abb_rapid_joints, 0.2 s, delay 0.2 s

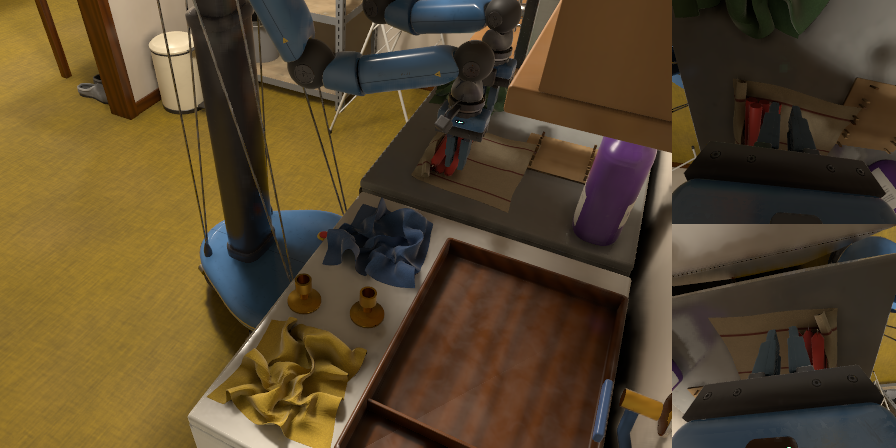R joints -10 21 85 0 -106 -80, 551 -131 920, 0 0 -100, -100 1 0, 16. L joints -14 21 86 0 -106 -77, 546 103 924, 0 0 -100, 100 -1 0, 16. Torso joints 756. Base. Camera 757 -1108 1610, -33 66 -67, 89 45 0
T_ROB_R: MoveAbsJ [-10.2,20.6,85.1,-0.1,-105.6,-79.5], vmax, fine, tool0;
T_ROB_R: g_MoveTo 16.2;
T_ROB_L: MoveAbsJ [-13.5,20.7,85.5,0.0,-106.0,-77.0], vmax, fine, tool0;
T_ROB_L: g_MoveTo 16.1;
Set_torso [756.2];
Set_base [0.0,0.0,0.0];

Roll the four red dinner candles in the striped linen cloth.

T_ROB_R: MoveAbsJ [-10.1,21.0,85.1,-0.2,-106.0,-79.6], vmax, fine, tool0;
T_ROB_L: MoveAbsJ [-13.5,21.2,85.5,0.0,-106.4,-77.1], vmax, fine, tool0;
Set_base [0.0,0.1,0.0];
